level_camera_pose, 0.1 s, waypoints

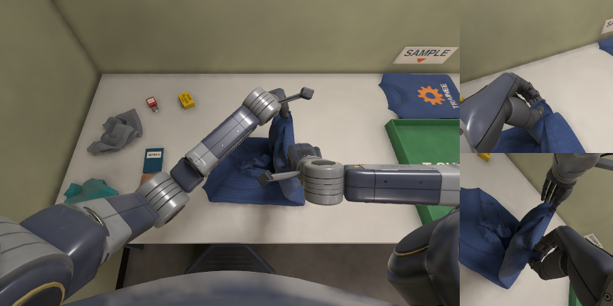R 180 585 255, 15 99 0, 0 0 100, 2, tips 16 42 123, 21 60 126, 4 58 125, -12 52 122, -28 54 109. L 178 585 451, 46 89 1, 0 0 -100, 5, tips 17 -40 122, 21 -61 125, 5 -59 125, -13 -56 122, -28 -57 109. Base. Head 0 62. Camera 820, 0 88 47, 100 0 0
R545646314515599500500500600002t500500500i500500500m500500500r500500500l500500500 L545646363546589501500500400005t500500500i500500500m500500500r500500500l500500500 B500500500 E500500

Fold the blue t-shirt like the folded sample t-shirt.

R530657314525597500500500600001t502520491i500485495m501493497r500501500l500501500 L530657363550587500500500400000t500482492i499513495m500506497r500501500 E498498
